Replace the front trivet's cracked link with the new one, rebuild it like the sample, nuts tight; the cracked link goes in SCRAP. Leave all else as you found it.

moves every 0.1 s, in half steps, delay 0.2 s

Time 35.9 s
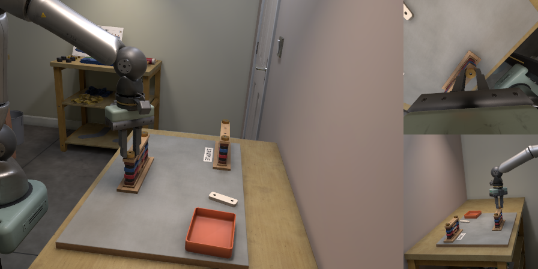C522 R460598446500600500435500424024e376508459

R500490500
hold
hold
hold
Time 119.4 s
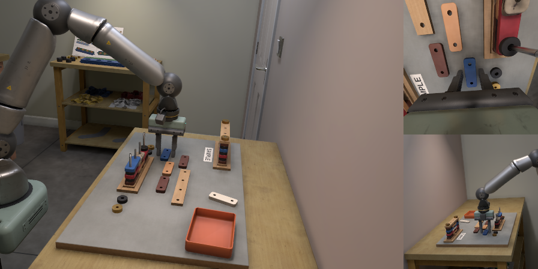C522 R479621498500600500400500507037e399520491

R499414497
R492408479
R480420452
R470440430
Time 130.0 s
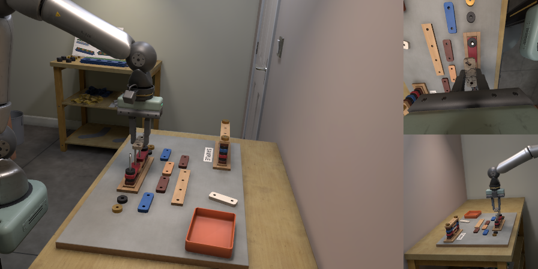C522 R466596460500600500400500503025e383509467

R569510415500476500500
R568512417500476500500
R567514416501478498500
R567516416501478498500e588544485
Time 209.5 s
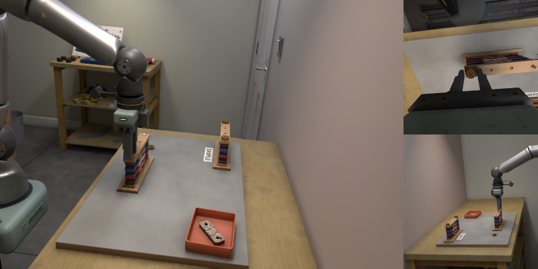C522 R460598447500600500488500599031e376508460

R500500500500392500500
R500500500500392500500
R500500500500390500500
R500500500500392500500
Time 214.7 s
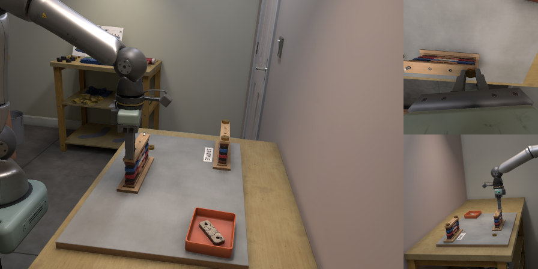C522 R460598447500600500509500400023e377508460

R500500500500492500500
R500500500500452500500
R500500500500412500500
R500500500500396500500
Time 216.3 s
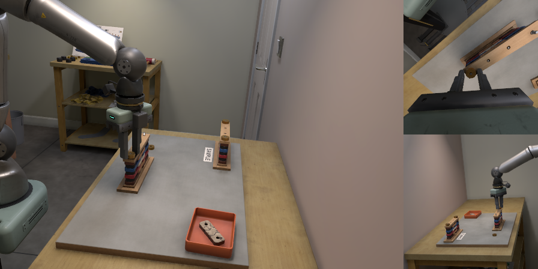C522 R460598447500600500539500592031e376508460

R500500500498392499500
R500500500499394502500
R501500498499392502500
R500500500500392500500
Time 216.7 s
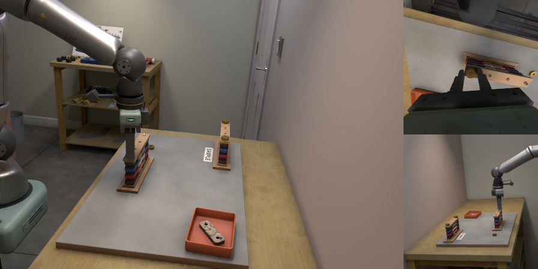C522 R460598447500600500458500591031e376508460

R500500500500392500500
R500500500500390500500
R500500500500392500500
R500500500500392500500
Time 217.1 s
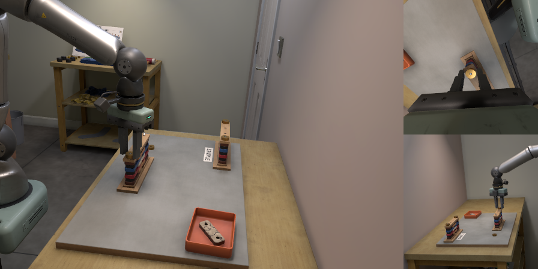C522 R460598447500600500404500529031e376508460

R500500500500392500500
R500500500500392500500
R500500500500392500500
R502500501500392500500
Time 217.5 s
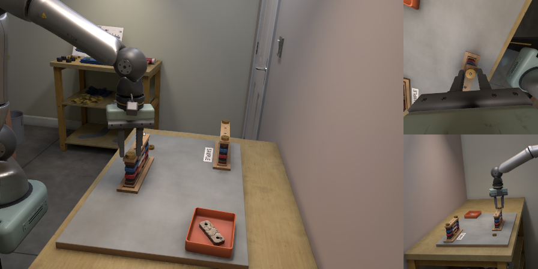C522 R460598446500600500414500449031e376508460

R500500500500400500500
R500500500500438500500
hold
hold
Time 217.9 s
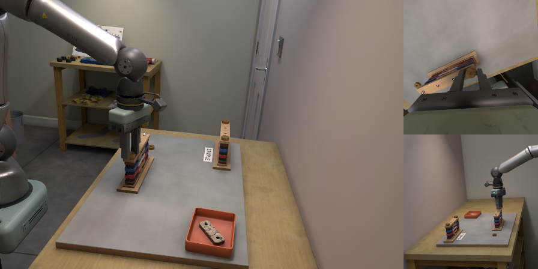C522 R460598447500600500466500406031e377508460

R500500500500500500490
hold
hold
hold
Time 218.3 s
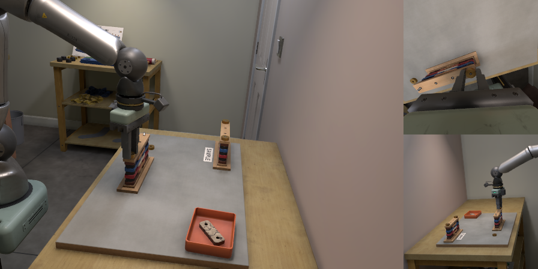C522 R460598447500600500467500406024e377508460

R500500500500508500500
R500500500500546500500
R500500500500588500500
R500500500500606500500
R500500500500608500500
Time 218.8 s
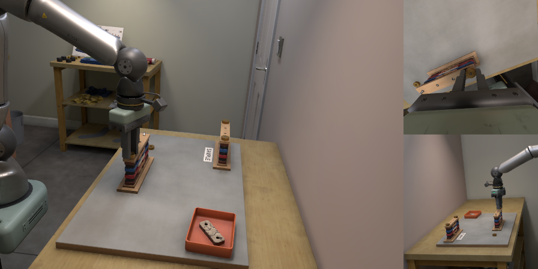C522 R460598447500600500445500417024e377508460

R500500500500608500500
R500500500500608500500
R500500500500608500500
R500500500500608500500
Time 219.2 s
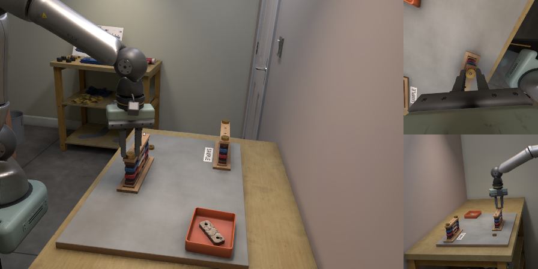C522 R460598447500600500401500485024e377508460

R500500500500608500500
R500500500500608500500
R500500500500608500500
R500500500500608500500
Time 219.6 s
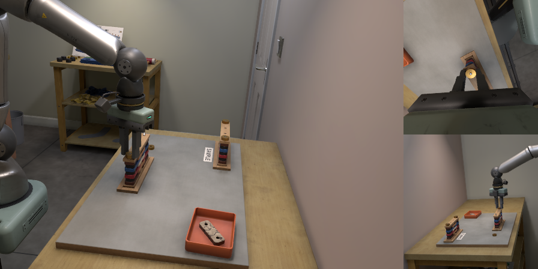C522 R460598447500600500422500563024e377508460

R500500500500610500500
R500500500500608500500
R500500500500608500500
R500500500500608500500
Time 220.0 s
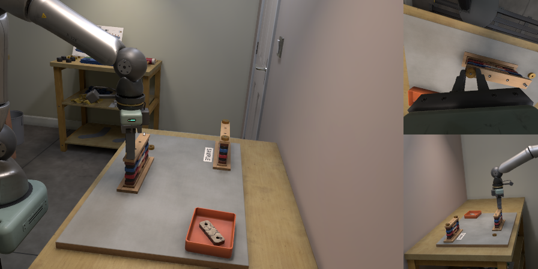C522 R460598447500600500495500600024e376508460

R500500500500608500500
R500500500500610500500
R500500500500610500500
R500500500500608500500
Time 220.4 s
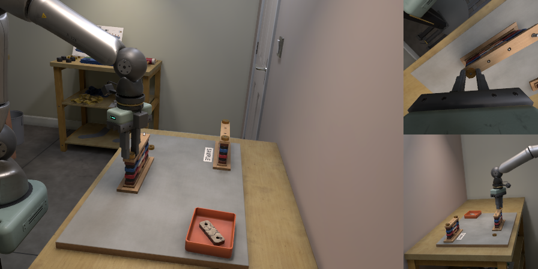C522 R460598447500600500570500571024e376508460

R500500500500608500500
R500500500500608500500
R500500500500608500500
R500500500500610500500
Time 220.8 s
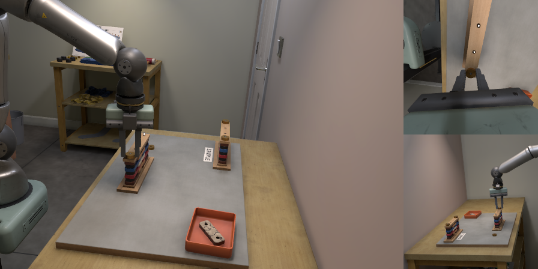C522 R460598447500600500600500495024e377508460

R500500500500608500500
R500500500500608500500
R500500500500608500500
R500500500500602500500
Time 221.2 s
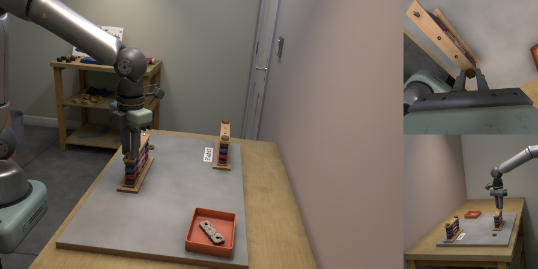C522 R460598447500600500564500423024e377508460

R500500500500562500500
R500500500500520500500
hold
hold
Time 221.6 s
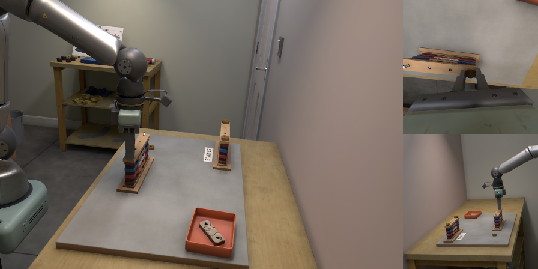C522 R460598447500600500510500401024e377508461

R500500500500500500510
R500500500500500500507
hold
hold
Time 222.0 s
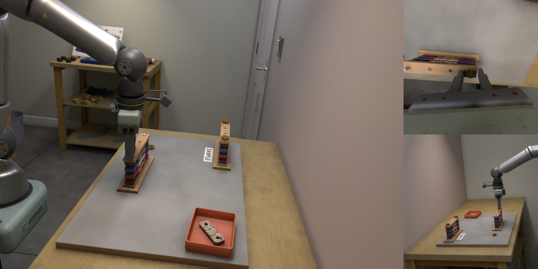C522 R460598447500600500509500400031e377508461

R500500500500492500500
R500500500500454500500
R500500500500414500500
R500500500500396500500
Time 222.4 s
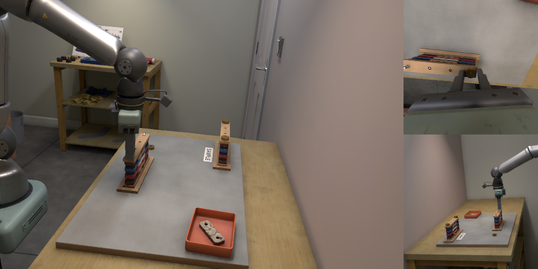C522 R460598447500600500525500403031e377508461

R500500500500392500500
R500500500500392500500
R500500500500394500500
R500500500500394500500
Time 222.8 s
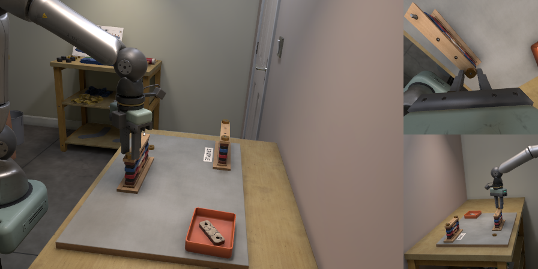C522 R460598447500600500588500452031e377508460

R500500500500392500500
R500500500500392500500
R500500500500392500500
R500500500499394502500
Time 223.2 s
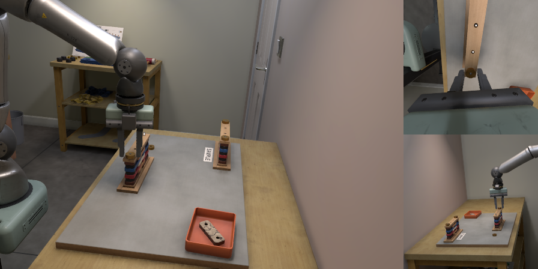C522 R460598447500600500595500532031e376508460

R500500500499394502500
R500500500500392500500
R500500500500392500500
R500500500500392500500
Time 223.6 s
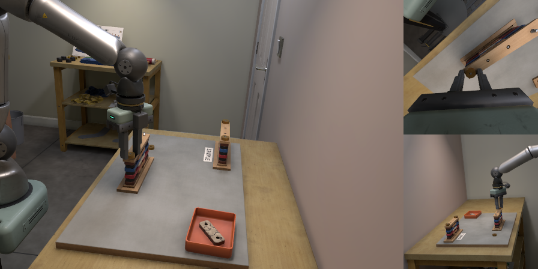C522 R460598447500600500541500591031e377508460

R500500500500392500500
R500500500500394500500
R500500500500394500500
R500500500500392500500
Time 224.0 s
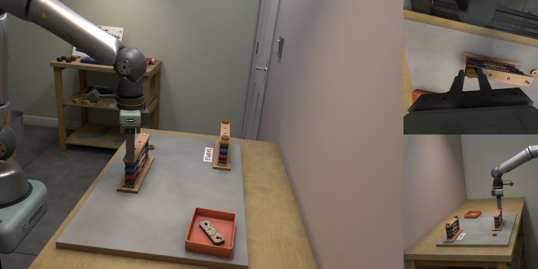C522 R460598447500600500460500592031e376508460

R500500500500400500500
R500500500500438500500
hold
hold
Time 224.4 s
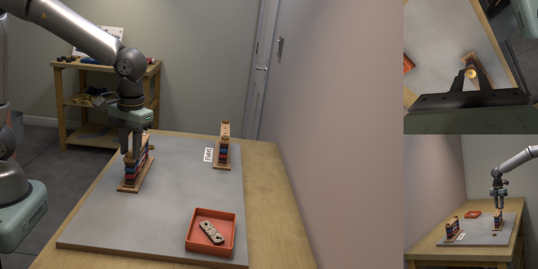C522 R460598447500600500412500547031e377508460

R500500500500500500487
hold
hold
hold
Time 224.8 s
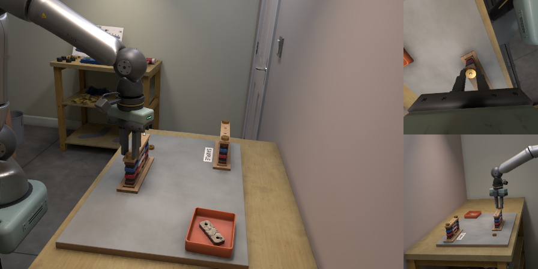C522 R460598447500600500411500545024e376508460

R500500500500508500494
R500500500500544500500
R500500500500582500500
R500500500500598500500
R500500500500602500500
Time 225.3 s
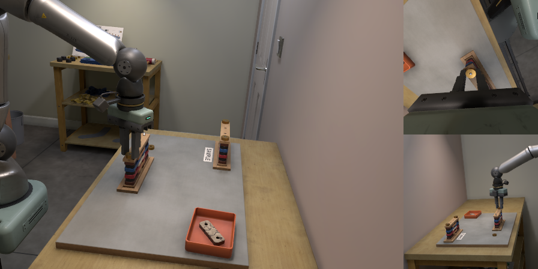C522 R460598447500600500424500565023e376508460

R500500500500604500500
R500500500500602500500
R500500500500602500500
R500500500500604500500
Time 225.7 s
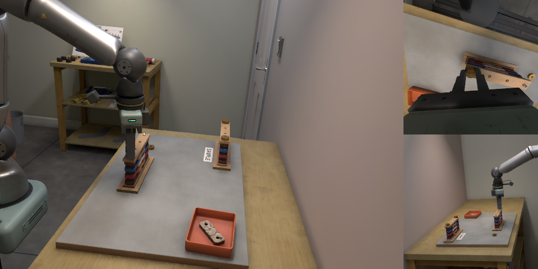C522 R460598447500600500492500600023e376508460

R500500500500604500500
R501500498500596500500
R502500501500560500500
R502500501500522500500
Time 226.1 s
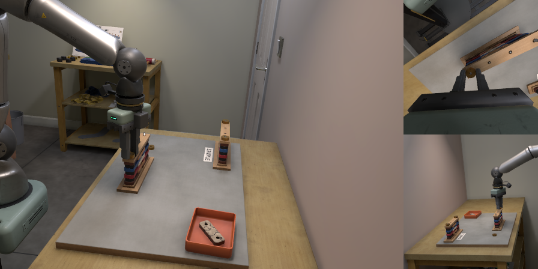C522 R460598446500600500564500577024e376508460

hold
hold
R500500500500546500500
R500500500500592500500
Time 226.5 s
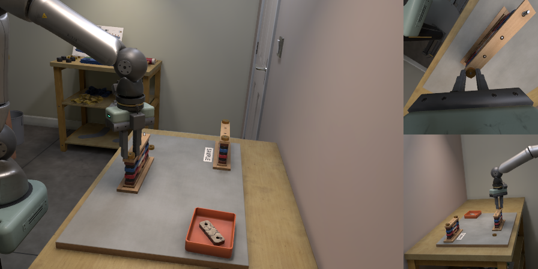C522 R460598446500600500577500564023e377508460

R499500502500608500500
R501500503501612498500
R502500501501612498504
R501500498500610500500
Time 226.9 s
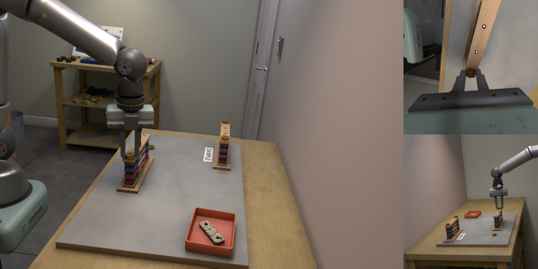C522 R460598447500600500600500504024e377508460

R500500500500608500504
R500500500500604500504
R501500498500566500500
hold
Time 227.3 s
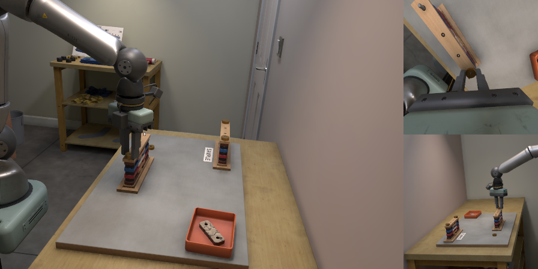C522 R460598447500600500571500430024e377508460

hold
R500500500500500500504
hold
hold
R500500500500528500500
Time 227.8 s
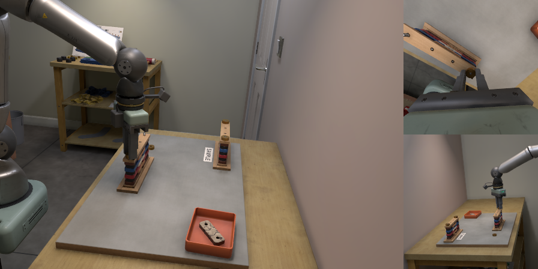C522 R460598446500600500556500417023e377508461

R500500500500554500500
R500500500500564500500
R500502500498564499500
R500502500498542499500
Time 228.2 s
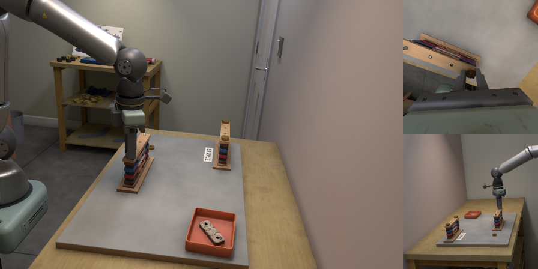C522 R460598447500600500528500404024e377508461

R500500500500516500504
hold
hold
hold
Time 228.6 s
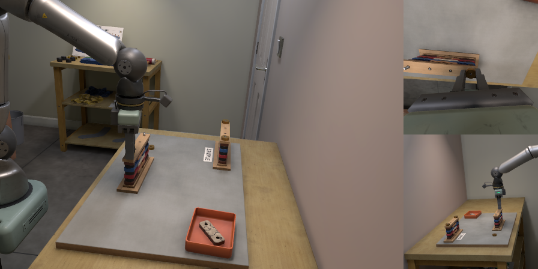C522 R460599447500600500510500401024e377508460

hold
R500500500500502500510
R500500500500502500507
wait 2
R500500500500476500500
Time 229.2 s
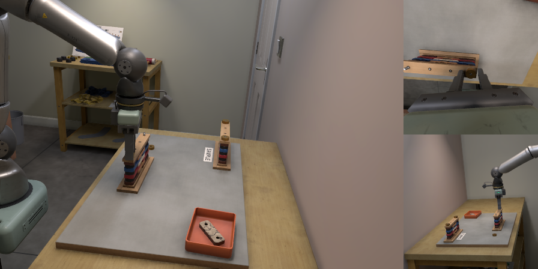C522 R460599447500600499510499400031e377508461

R500500500500432500500
R500500500500404500500
R500500500500396500500
R500500500500394500500
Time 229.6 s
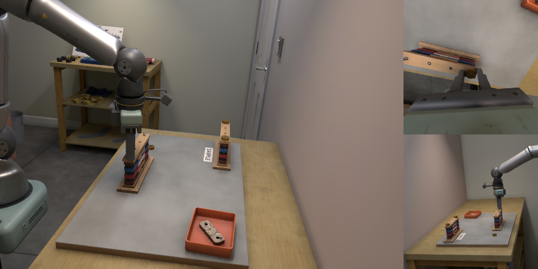C522 R460599447500600500542499409031e377508460

R500500500500396500500
R500500500500420500500
R500500500500462500500
hold
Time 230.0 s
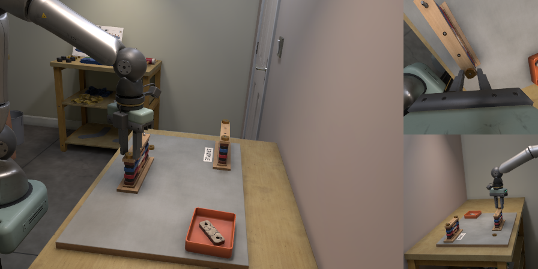C522 R460599447501600500594499466031e376508460

hold
R500500500499500502487
hold
hold
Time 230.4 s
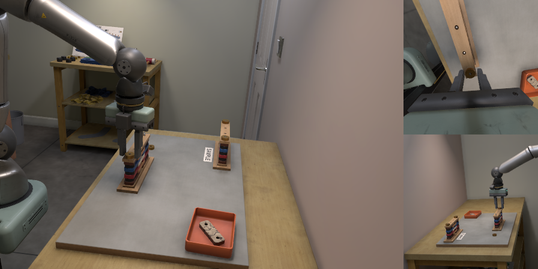C522 R460599446500600500597499475028e377508460

hold
R500500500500518500500
R500500500500552500500
R500500500501574498500
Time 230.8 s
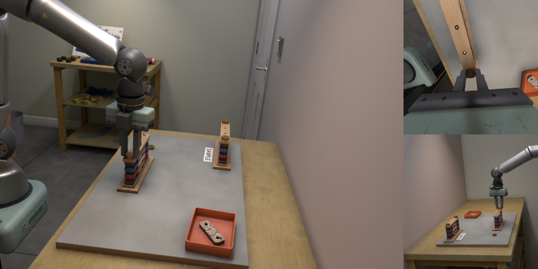C522 R460598447500600499595500470023e377508460

R500500500501582498500
R501500498500566500500
R501500498500532500500
hold
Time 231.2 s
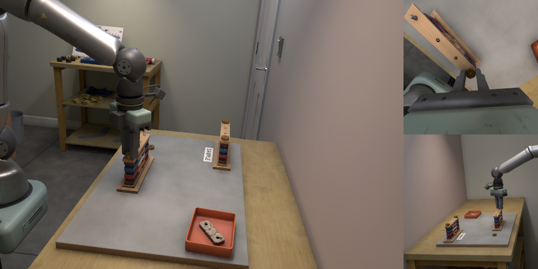C522 R460599447500600500567500426024e377508460

R500500500
hold
R502500501500518500500
R502500501500550500500
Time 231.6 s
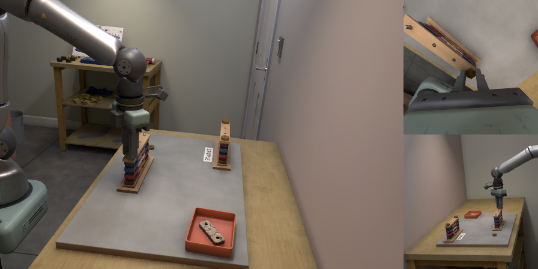C522 R460599446500600500564500423023e376508460

R500500500500572500500
R500500500500576500500
R500500500500562500500
R500500500500532500500
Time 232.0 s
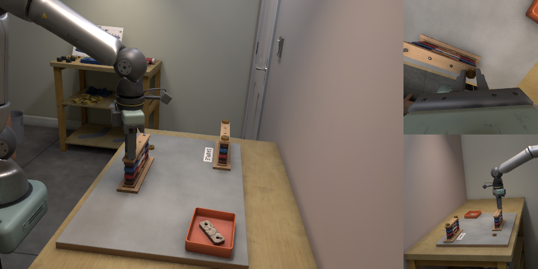C522 R460598447500600500523500403024e377508460

hold
hold
R500500500500502500510
R500500500500502500507
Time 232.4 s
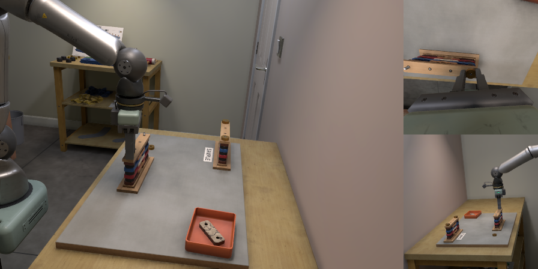C522 R460598446500600500510500401024e377508461

hold
hold
R500500500500492500500
R500500500500454500500
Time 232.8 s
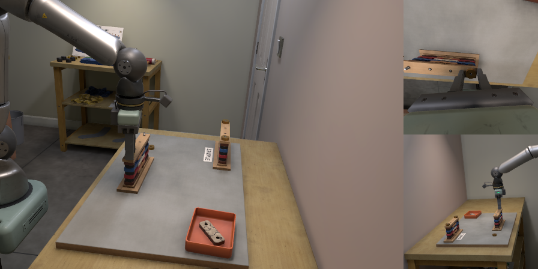C522 R460598446500600500510500400031e377508461

R500500500500412500500
R500500500500396500500
R500500500500400500500
R500500500500438500500
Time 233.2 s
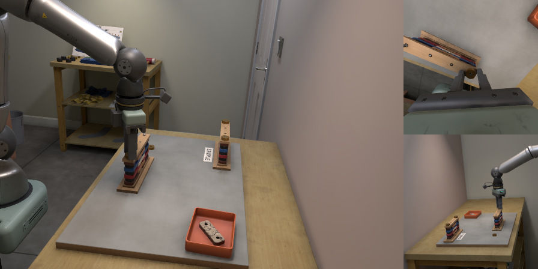C522 R460598446500600500561500421031e377508460

hold
R500500500500498500500
R500500500500500500469
hold
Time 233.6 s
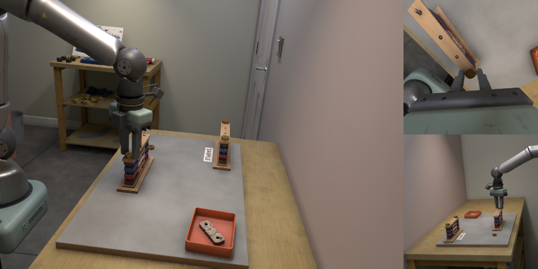C522 R460598446500600500580500440031e377508460

hold
hold
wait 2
R500500500500508500500
R500500500500546500500
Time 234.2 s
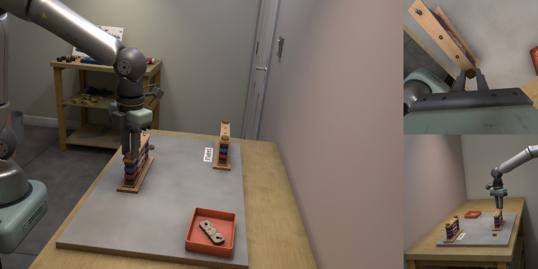C522 R460598446500600500580500440023e377508460

R500500500500588500500
R500500500500608500500
R500500500500602500500
R500500500500564500500
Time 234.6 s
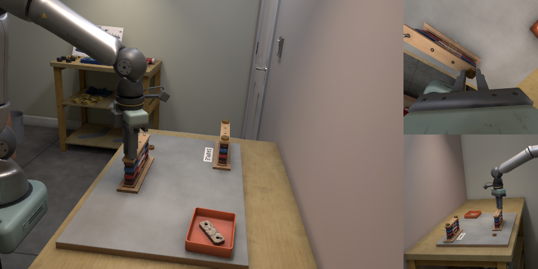C522 R460598446500600500537500407022e377508460

R500500500500526500500
hold
hold
R500500500500506500514
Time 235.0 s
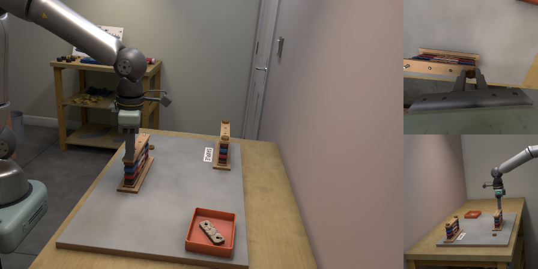C522 R460598446500600500512500401022e377508460

hold
hold
hold
R499498502
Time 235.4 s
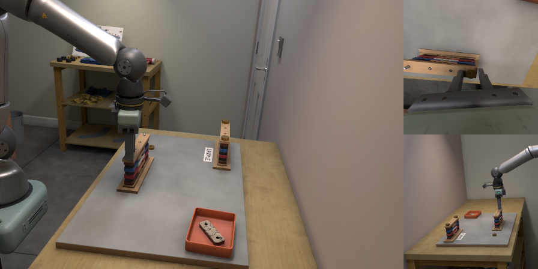C522 R460598446500600500510500401036e377508460

R500480504500496500500
R501464512500484500500
R503470537500450500500
R504486563500418500500
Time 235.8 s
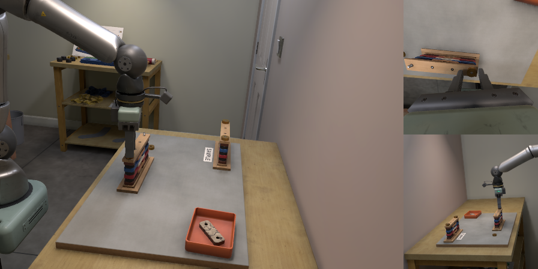C522 R460594448500600500515500401036e375508459

R507496576500406500500
R506500575500404500500
R505502577499402502500
R505504577500402500500
